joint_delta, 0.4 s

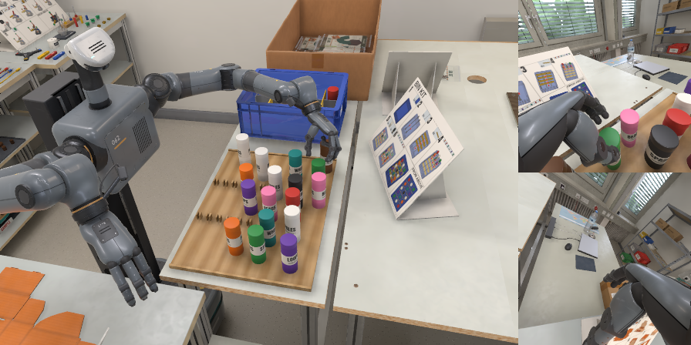R joints 77 119 -58 96 -86 78 -149, 482 -479 1228, -1 1 -100, 87 -49 -1, 96, tips 17 -13 122, 29 106 123, 6 107 125, -18 107 121. L joints 53 66 -40 96 86 -56 36, 676 203 1054, -7 -47 -88, -99 15 0, 52, tips 17 -12 124, 27 -81 125, 6 -81 125, -13 -41 66. Torso joints 651. Camera 957 -864 1895, -33 70 -63, 93 36 -8

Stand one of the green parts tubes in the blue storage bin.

Rt500500500 L473489490500481529494502t500501500i500499500m500500500r500500500
